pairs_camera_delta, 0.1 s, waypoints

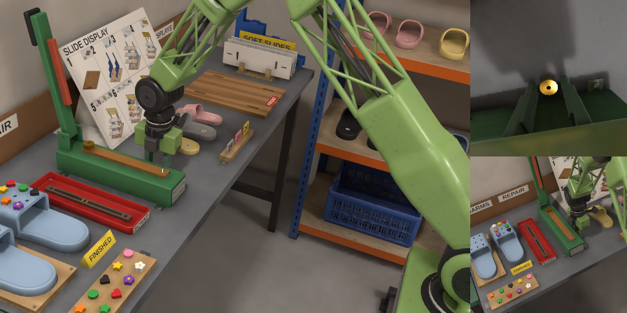R -203 45 1428, -10 83 54, 93 27 -24, 37. Camera 834, 10 -84 -54

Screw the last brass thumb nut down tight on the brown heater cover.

position x=+0 y=+3 z=+3 rotation rx=-0.4 ry=+0.9 rz=+0.2
